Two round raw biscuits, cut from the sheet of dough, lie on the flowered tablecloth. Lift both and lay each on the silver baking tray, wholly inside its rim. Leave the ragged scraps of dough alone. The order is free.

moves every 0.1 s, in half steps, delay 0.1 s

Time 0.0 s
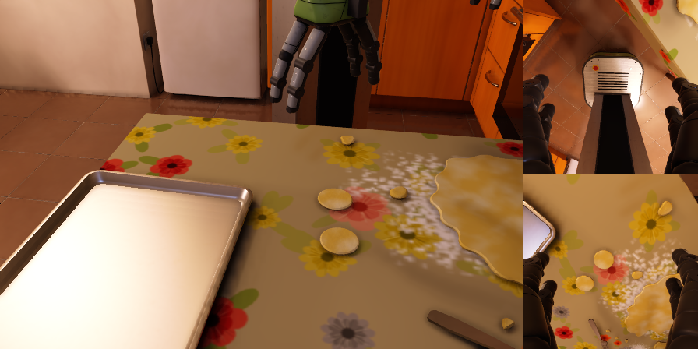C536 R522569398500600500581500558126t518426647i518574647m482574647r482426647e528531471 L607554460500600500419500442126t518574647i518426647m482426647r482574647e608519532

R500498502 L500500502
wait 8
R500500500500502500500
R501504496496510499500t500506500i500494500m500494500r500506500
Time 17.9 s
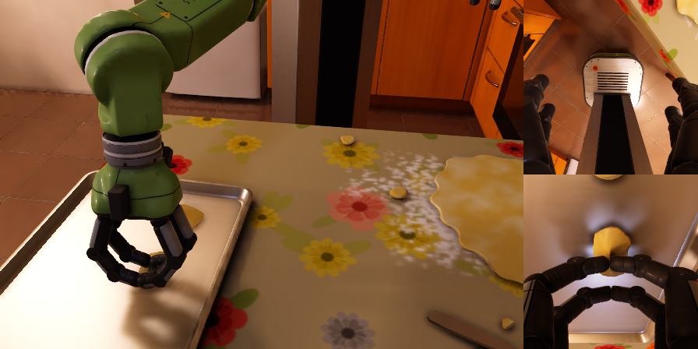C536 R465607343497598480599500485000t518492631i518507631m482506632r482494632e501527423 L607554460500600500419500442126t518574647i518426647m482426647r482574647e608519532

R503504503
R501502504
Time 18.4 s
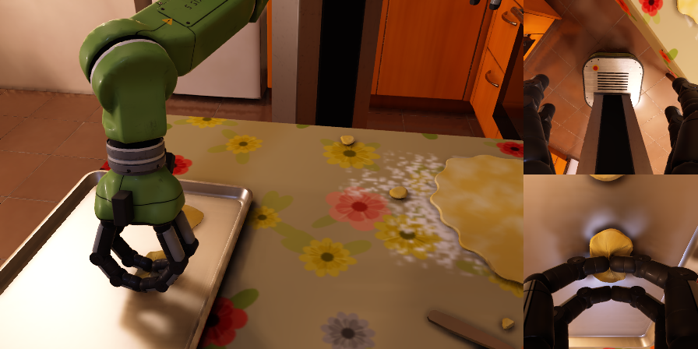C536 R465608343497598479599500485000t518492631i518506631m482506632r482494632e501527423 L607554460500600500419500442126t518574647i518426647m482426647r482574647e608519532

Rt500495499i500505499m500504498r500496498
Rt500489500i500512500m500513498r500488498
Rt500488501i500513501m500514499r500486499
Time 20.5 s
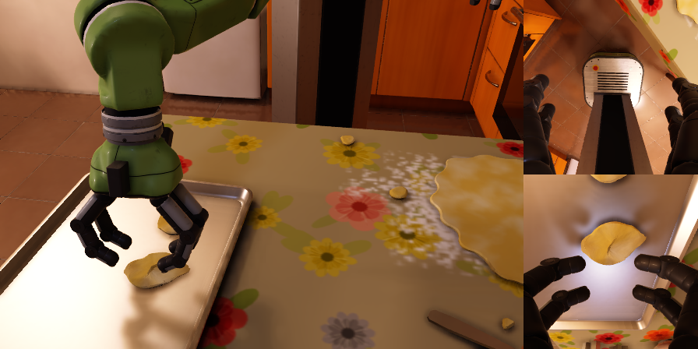C536 R465597345497598479599500485052t518466634i518534636m482534636r482466635e502529426 L607554460500600500419500442126t518574647i518426647m482426647r482574647e608519532

R512434578i500506507r500494507
R514448594t500498503
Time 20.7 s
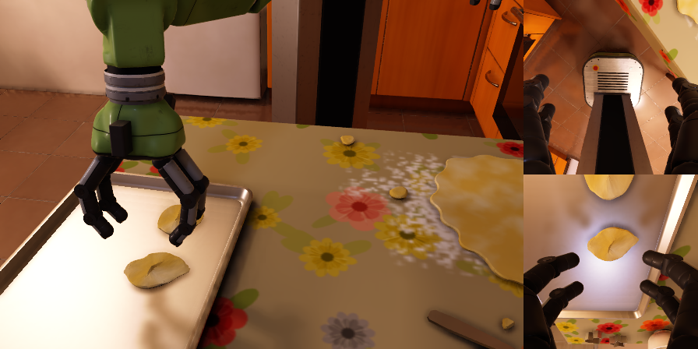C536 R467587354497598478599500485068t518459644i518542645m482543644r482458644e506534435 L607554460500600500419500442126t518574647i518426647m482426647r482574647e608519532

R515458597m500500501r500499501
R515466589
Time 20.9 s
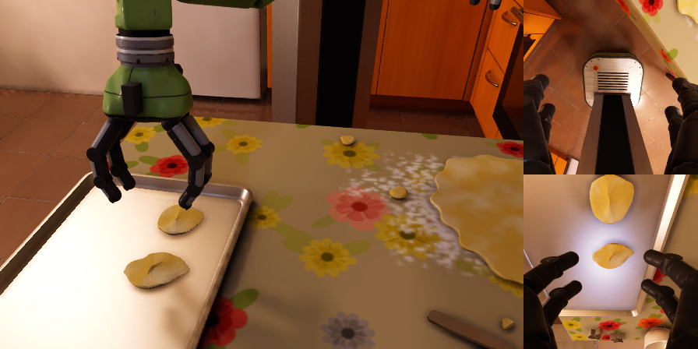C536 R468583364496598478599500485069t518459645i518543646m482543645r482457645e509537443 L607554460500600500419500442126t518574647i518426647m482426647r482574647e608519532

R512472573t500498500
R508480554t500499500
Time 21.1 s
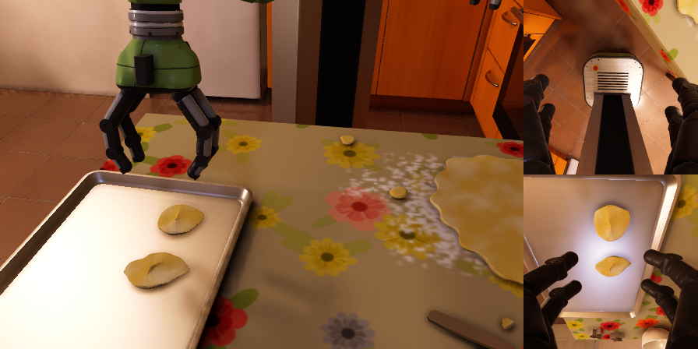C536 R470580372497598478599500485069t518458645i518543646m482543645r482457645e511539449 L607554460500600500419500442126t518574647i518426647m482426647r482574647e608519532

R505486536
R503492520
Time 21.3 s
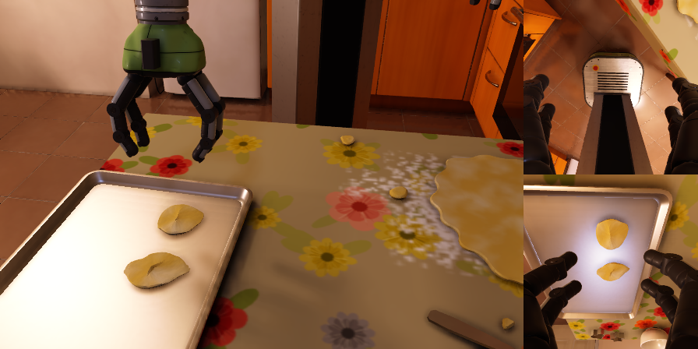C536 R470578376497598479599500485070t518457645i518543646m482543645r482457645e512539451 L607554460500600500419500442126t518574647i518426647m482426647r482574647e608519532

hold
hold
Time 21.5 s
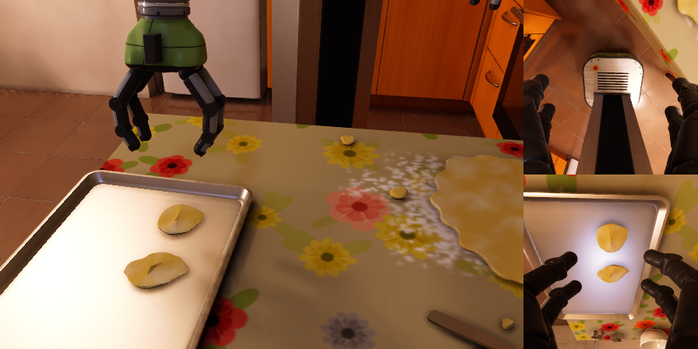C536 R470578377497598479599500485070t518457645i518543646m482543645r482457645e512539452 L607554460500600500419500442126t518574647i518426647m482426647r482574647e608519532

hold
hold
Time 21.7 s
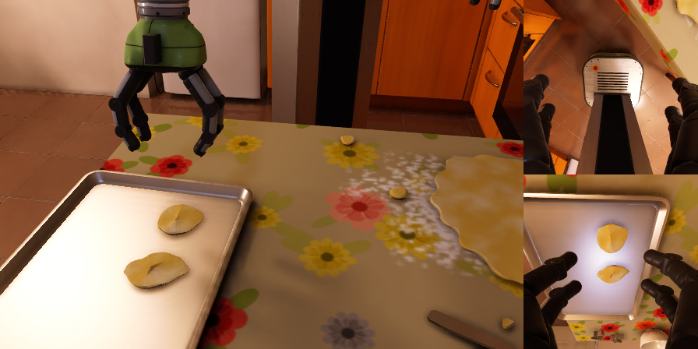C536 R470578377497598479599500485070t518457645i518543646m482543645r482457645e512539452 L607554460500600500419500442126t518574647i518426647m482426647r482574647e608519532

hold
hold
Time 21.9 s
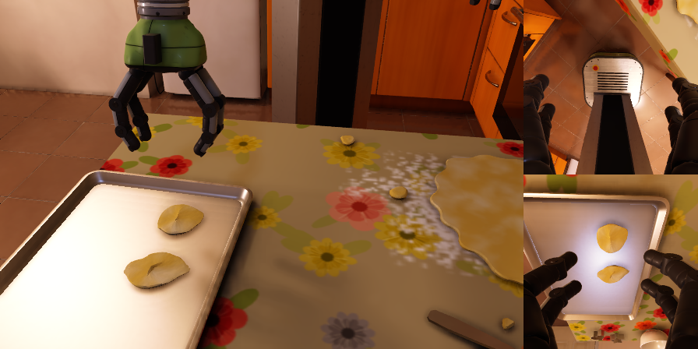C536 R470578377497598479599500485070t518457645i518543646m482543645r482457645e512539452 L607554460500600500419500442126t518574647i518426647m482426647r482574647e608519532

hold
hold
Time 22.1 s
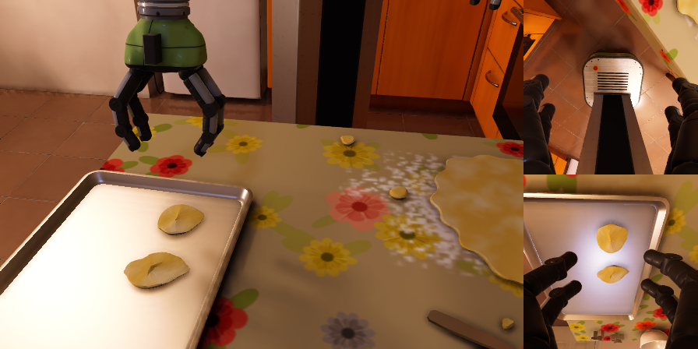C536 R470578377497598479599500485070t518457645i518543646m482543645r482457645e512539452 L607554460500600500419500442126t518574647i518426647m482426647r482574647e608519532

hold
hold
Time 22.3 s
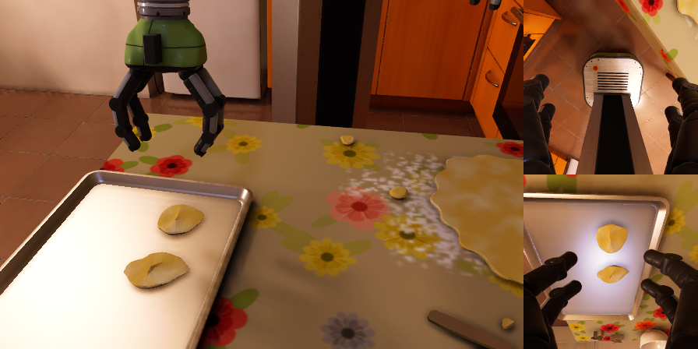C536 R470578377497598479599500485070t518457645i518543646m482543645r482457645e512539452 L607554460500600500419500442126t518574647i518426647m482426647r482574647e608519532

done
